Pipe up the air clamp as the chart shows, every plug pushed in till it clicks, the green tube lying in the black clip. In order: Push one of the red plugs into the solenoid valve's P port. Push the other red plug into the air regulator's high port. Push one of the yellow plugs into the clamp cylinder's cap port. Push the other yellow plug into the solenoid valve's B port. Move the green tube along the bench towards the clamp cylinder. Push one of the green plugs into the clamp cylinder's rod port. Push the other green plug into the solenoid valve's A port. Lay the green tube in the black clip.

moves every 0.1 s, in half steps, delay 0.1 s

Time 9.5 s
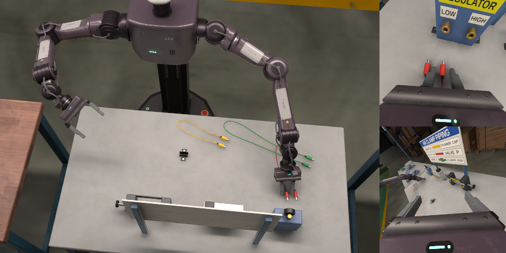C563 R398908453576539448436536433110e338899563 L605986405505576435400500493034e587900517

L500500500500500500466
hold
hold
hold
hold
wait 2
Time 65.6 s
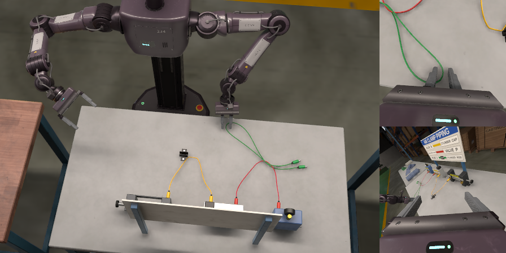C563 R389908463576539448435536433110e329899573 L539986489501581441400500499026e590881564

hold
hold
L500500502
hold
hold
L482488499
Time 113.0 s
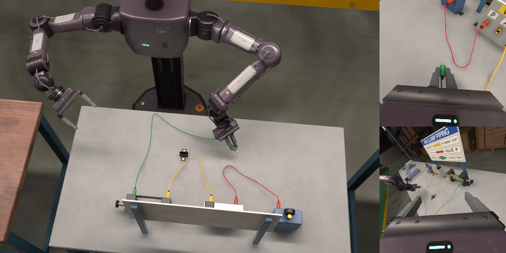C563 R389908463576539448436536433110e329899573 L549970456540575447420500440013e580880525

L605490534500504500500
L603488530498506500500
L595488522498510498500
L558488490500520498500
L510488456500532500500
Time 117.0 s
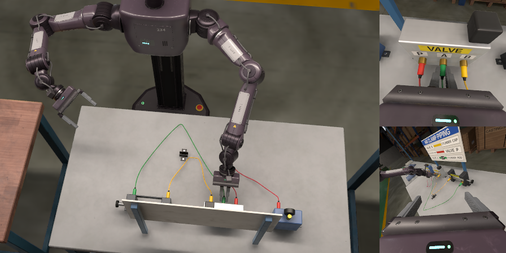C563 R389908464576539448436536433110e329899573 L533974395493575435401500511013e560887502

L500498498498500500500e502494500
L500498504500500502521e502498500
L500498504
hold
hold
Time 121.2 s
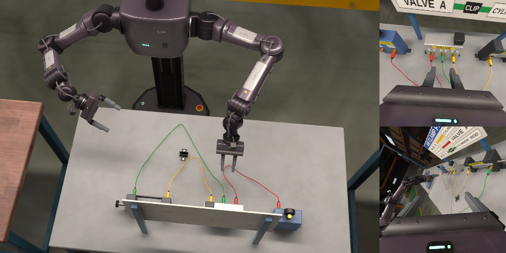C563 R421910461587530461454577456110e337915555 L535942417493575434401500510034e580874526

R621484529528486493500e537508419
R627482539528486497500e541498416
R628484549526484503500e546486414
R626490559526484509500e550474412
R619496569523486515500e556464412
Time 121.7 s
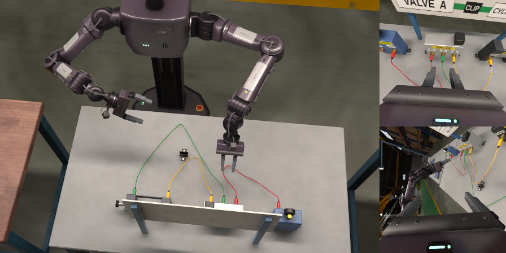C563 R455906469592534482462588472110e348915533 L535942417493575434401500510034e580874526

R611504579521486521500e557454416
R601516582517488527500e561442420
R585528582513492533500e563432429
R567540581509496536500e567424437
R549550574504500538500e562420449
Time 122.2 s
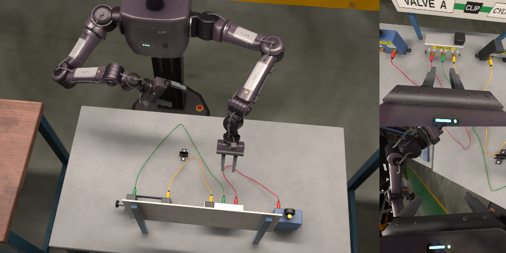C563 R486909490583556501445582484110e364901511 L536942417493575434401499510034e580874526

R531560565500504540500e568414457
R514566551494508542500e567410467
R495570536490512542500e569412479
R479570519486514539500e565416489
R466566505480516537500e562414499
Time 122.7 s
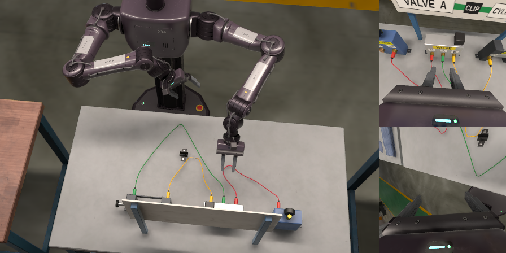C563 R493929505552585493415551487110e386873500 L536942417493575434401499511034e580874526

R454558490477518535500e560422504
R447550478475520533500e560428510
R441540468475520529500e555434516
R440528459473518527500e551438520
R440518457473518523500e549446522
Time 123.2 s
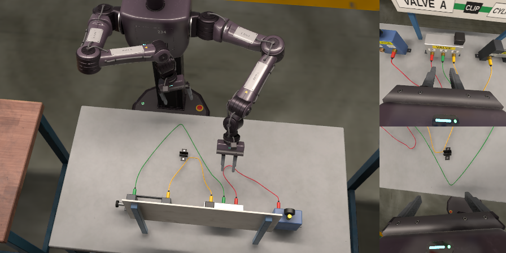C563 R481943500522592469403522495110e399856502 L536942417493575434401499511034e580874526

R442510456473516519500e545454524
R444502458473514517500e539460524
R450496460475514515500e533468519
R457492466480512511500e529474519
R463490470484508507500e523478519
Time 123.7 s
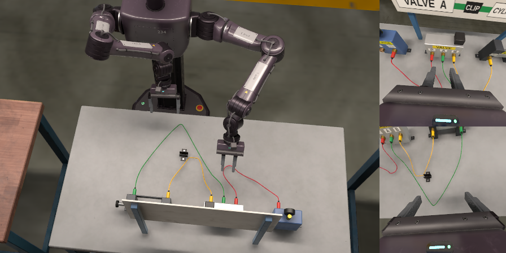C563 R466945488500584445400504507110e410843508 L536942417493575434401499511034e580874526

R471490479488506506500e517484515
R481492487490504506500
R488496496
R496498500498502500500
R498498502
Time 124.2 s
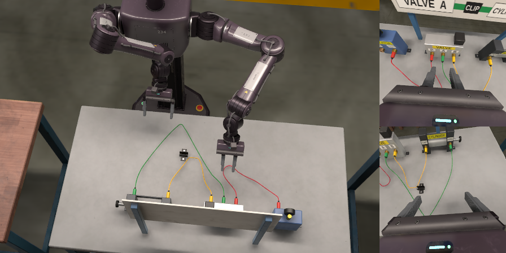C563 R459944482492577436401500512110e414839512 L536942417493575434401499511034e580874526

hold
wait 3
R498498504
R496498506
hold
hold
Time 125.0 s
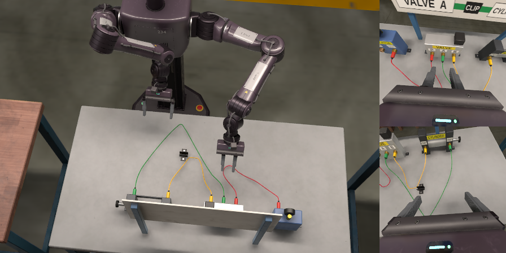C563 R459943482492577436401500513110e414839512 L536942417493575434401499511034e580874526

R498502500500500500460 L496500506500500498492
R500518496500500500460 L487510519
R502536492500500500460 L475524535500498500500
R502556488 L464538553500496500500
R503572484500500500460 L455548564500496500500
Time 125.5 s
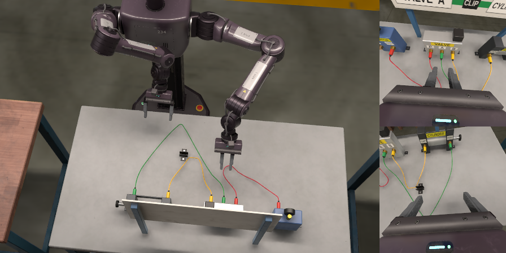C563 R459948481492577436401500513096e416842510 L533945421493575434400500510026e580875526

R505580480500500500460e523564473 L451552568500496500500
R505580478498498500460e502586462 L451552570502496500500
R503574480498498500473e486596461 L449554572502496500500
R501566484e481586471 L449554570500494500500
R500550490e489562484 L451554572500494500500
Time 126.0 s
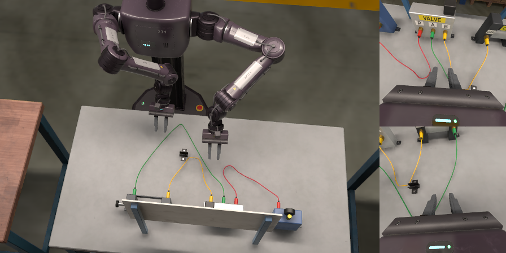C563 R461969475492576436401500512026e419862502 L520959439496576435400500506026e581879527

R500532494e490546490 L451552572502496500500
R500516500 L453550568502496500500
L457546562
L466534549500498500500
L477522533
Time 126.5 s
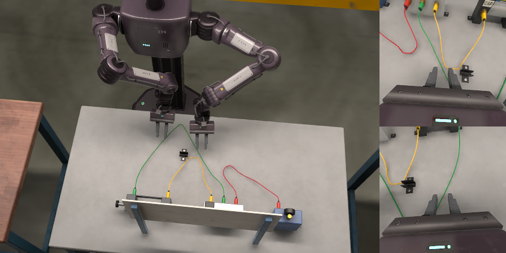C563 R461977473492576436401500512026e417872499 L507975459499576435400500501026e576885518

L487510517
L496502506
hold
hold
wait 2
L496498502
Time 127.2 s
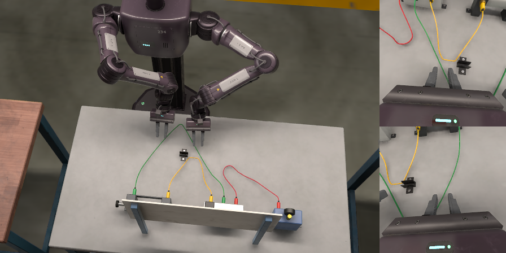C563 R461977473492576436401500512026e417872499 L505977462499576435400500501026e575886517

hold
hold
hold
R498510494e486520495 L496510494502504500500
R499524486502502498500e480538491 L495522486502508500500
R497530486e484536493 L497528486500510500500e502514504
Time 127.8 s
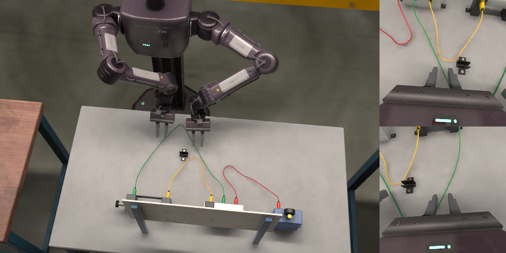C563 R461978472492576436401500512026e416874499 L504978461499577436400500502026e574886516

R498528490e486534495 L496528490e500520502
R500522494e486534497 L498524494e498514494
R498518498e490528498 L498518498500502500500e496510496
R496510500e494516500 L498510500e498506498
Le496504498
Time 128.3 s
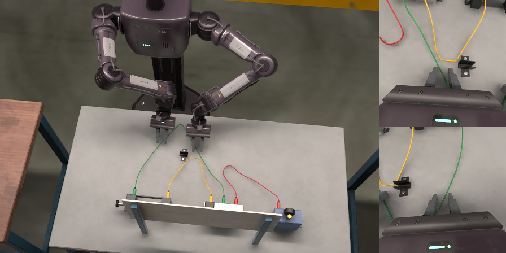C563 R461986469492577437401500513026e412883498 L504986458495577436400500507026e574889516

hold
R500498502500500500474 L498498502500500500474
hold
hold
hold
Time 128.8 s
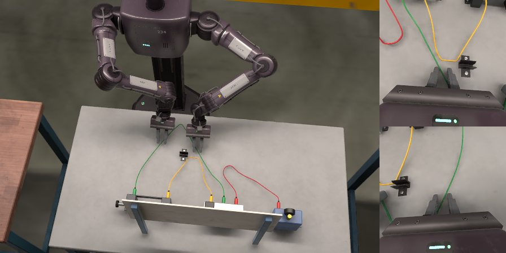C563 R461986469492577437401500513016e412884498 L504986458495577436400500507013e574890516

hold
hold
hold
hold
hold
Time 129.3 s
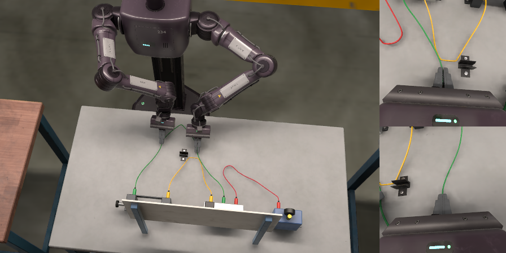C563 R461986469492577437401500513000e412884498 L504986458495577436400500507002e574890516

hold
L500500504
hold
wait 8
L500500504500500500500
hold
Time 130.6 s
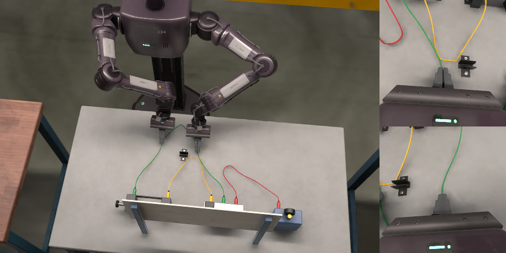C563 R461986469492577437401500513000e412884498 L504986458495577436400500507002e574890516

hold
hold
hold
R498478502 L500478504
R496456500 L500456502
R484446493 L504444492500498500500
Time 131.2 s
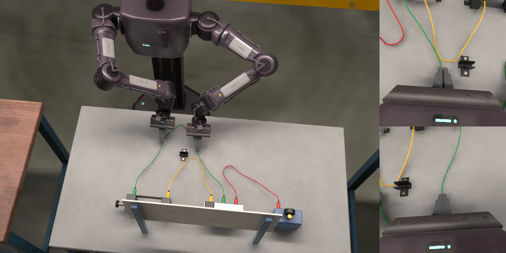C563 R461983469492577437401500513000e412883498 L504983458495577436400500507002e574889517

R469448485500502500500 L511446484500496500500
R451462472500504500500 L515460479500494500500
R441478464500506500500 L521476473498494498500
R440488459 L523488475498494498500
R446494462498504500500 L523494481500494500500
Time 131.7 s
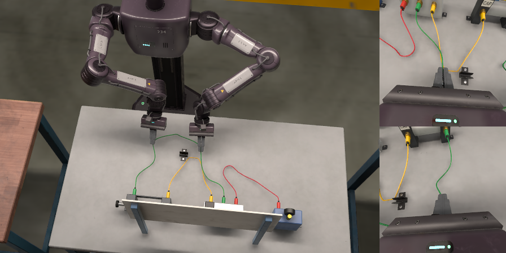C563 R450973462490577437401500516000e400874498 L509973453498577436400500503002e577886520

R453504472 L521504487
R465516487500502500500 L518516493500498500500
R478522495e492508500 L514522499498498500500
R486520501e500504500 L510518500
R492512504e500504500 L506512502
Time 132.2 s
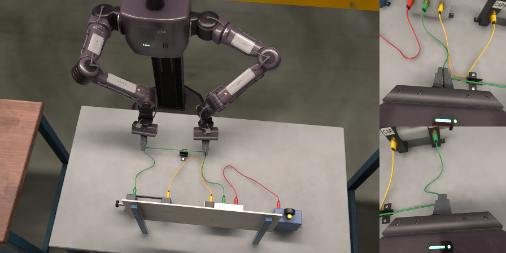C563 R441976456489577437402500518000e392873499 L513977450500577436400500500002e578886522

L504502502
hold
hold
R492510500 L502510500
R494522500 L502524498
R494528498 L504528496
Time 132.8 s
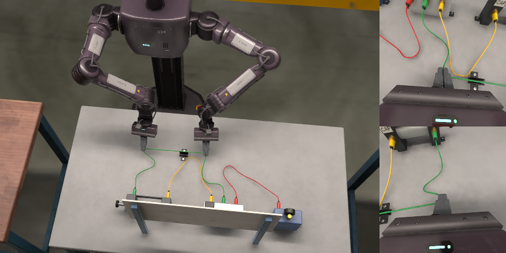C563 R440978456489577437402501518000e392874498 L513978450499576436400499500002e578887522

R494528498 L504526498
R494524500 L502522500
R494518502e496524500 L502518500
hold
hold
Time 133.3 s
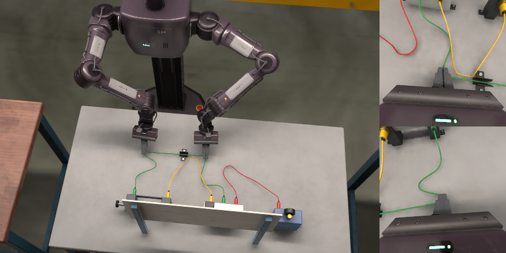C563 R440985455489577437402501518000e392880498 L514985449499576436400499500002e576889519

R494500502 L504500502
R494500502
hold
hold
hold
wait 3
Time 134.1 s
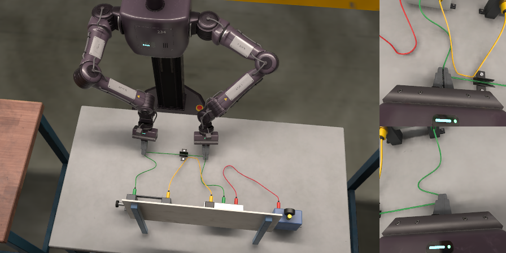C563 R440986455489577437402501518000e392880498 L514986449499576436400499501002e576889519

hold
R494498502500500502522 L504498502500500498520
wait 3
L502500502500498498500
L498498502
hold
hold
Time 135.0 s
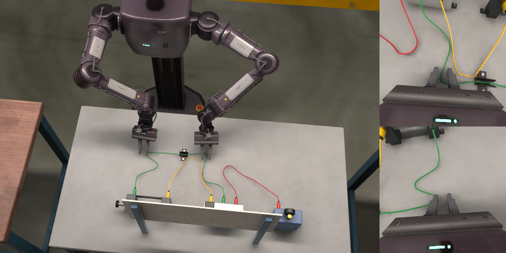C563 R440986455489577437402500518022e392880498 L514986448500577436400500500022e576889519

R500488504 L498486502
R498466504 L498462502e506482502
R498440506500500500540 L498436504500500500540
R501418514500500500540 L498414512500500500540
R505412532500500500540 L497406526500500500540
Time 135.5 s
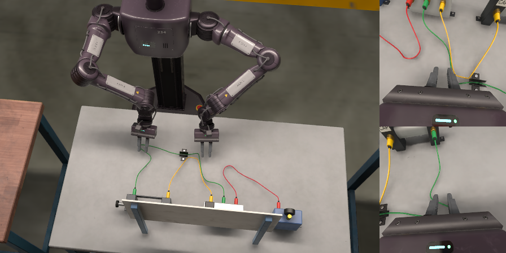C563 R440976455489577437402500518023e390876498 L514976449500577436400500500022e578886521

R508420554500502500540e506452506 L498410546500500500540
R511430571500502500527e530434509 L499422564500500498540
R515440575e553414516 L501442578500500498534
R511454567e559418520 L501462576
R506468552e547438520 L500478558
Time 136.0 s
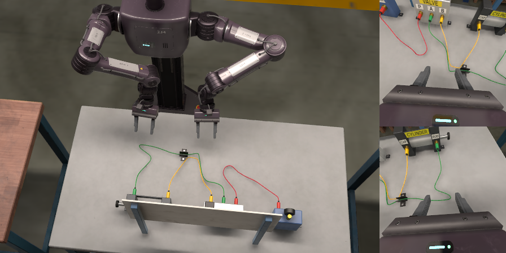C563 R443957471489577437402500518063e395858502 L514955465500576436400500500062e584882532

R501482532500500500500e529462515 L499488536
R498494512e514484509 L497496516
hold
hold
hold
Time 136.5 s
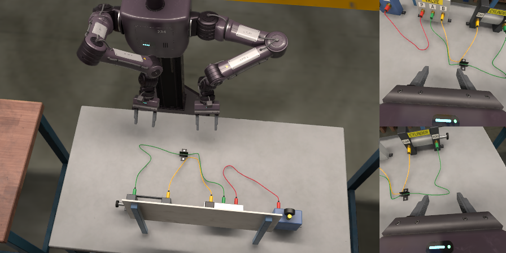C563 R444953477489577437402500518070e402849505 L514953471500577436400500500070e585881536

hold
R500498504
hold
hold
hold
hold
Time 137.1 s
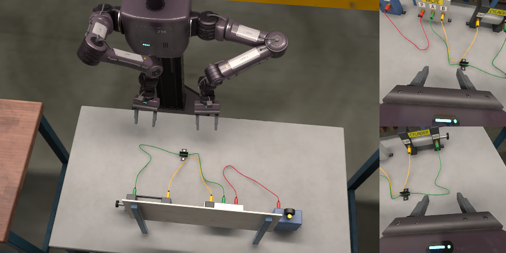C563 R444953477489577437402500518070e402849505 L514953471500577436400500500070e585881536

hold
hold
hold
hold
hold
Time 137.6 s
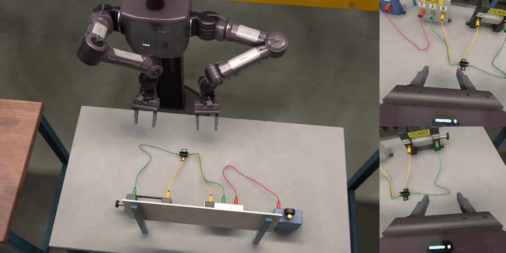C563 R444953477489577437402500518070e402849505 L514953471500577436400500500070e585881536

hold
hold
hold
hold
hold
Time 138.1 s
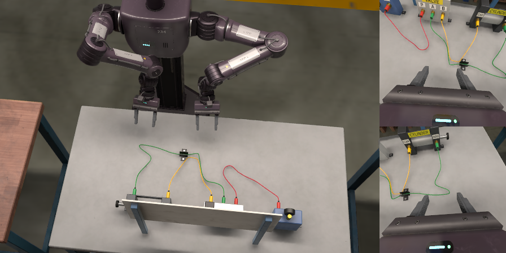C563 R444953477489577437402500518070e402849505 L514953471500577436400500500070e585881536

done
